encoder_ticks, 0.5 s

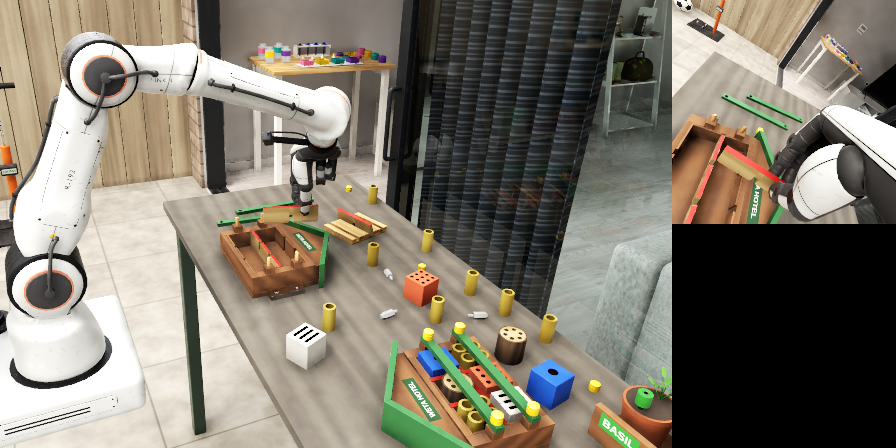R joints -1 15 96 21 74 -110, 606 153 152, 1 3 -100, 28 96 3, 2, tips 21 54 176, 33 77 178, 10 78 177, -14 61 80, -31 59 72. Torso joints 453. Base. Camera 86 -987 720, 42 79 -44, 89 -45 4
2033,2214,3137,2286,2894,792,2,21,54,176,33,77,178,10,78,177,-14,61,80,-31,59,72,453,0,0,2048

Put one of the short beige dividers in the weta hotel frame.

2054,2200,3162,2215,3047,580,0,23,74,169,32,66,174,9,69,173,-14,61,79,-31,59,72,453,0,0,2048
